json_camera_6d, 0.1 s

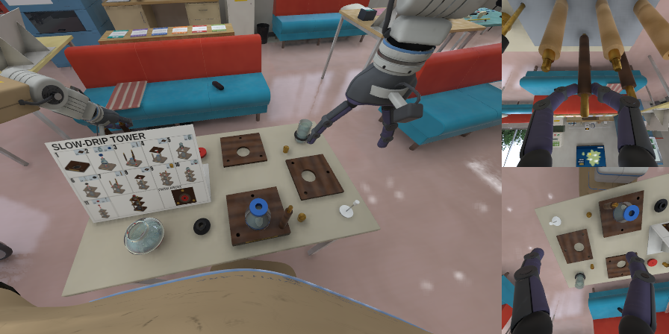R 203 -56 366, 0 59 81, -100 -6 4, 126, tips 0 -74 146, 0 74 147. L -505 -161 686, -13 2 99, -97 19 -14, 15, tips 0 15 145, 0 -17 145. Base. Head 4 54. Camera 634, 0 -58 -81
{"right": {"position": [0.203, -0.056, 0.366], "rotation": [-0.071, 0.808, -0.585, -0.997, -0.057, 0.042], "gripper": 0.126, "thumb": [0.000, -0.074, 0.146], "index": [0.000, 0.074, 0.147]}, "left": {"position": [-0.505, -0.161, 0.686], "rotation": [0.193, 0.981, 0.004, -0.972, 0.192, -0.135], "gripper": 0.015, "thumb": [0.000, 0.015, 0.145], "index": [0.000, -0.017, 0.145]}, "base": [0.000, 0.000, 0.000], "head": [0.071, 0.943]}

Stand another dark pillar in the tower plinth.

{"right": {"position": [0.203, -0.056, 0.367], "rotation": [-0.071, 0.809, -0.584, -0.997, -0.058, 0.041], "gripper": 0.126, "thumb": [0.000, -0.074, 0.146], "index": [0.000, 0.074, 0.147]}, "left": {"position": [-0.503, -0.175, 0.669], "rotation": [0.187, 0.982, 0.001, -0.974, 0.185, -0.130], "gripper": 0.001, "thumb": [0.000, -0.005, 0.135], "index": [0.000, 0.013, 0.130]}, "base": [0.000, 0.000, 0.000], "head": [0.070, 0.942]}
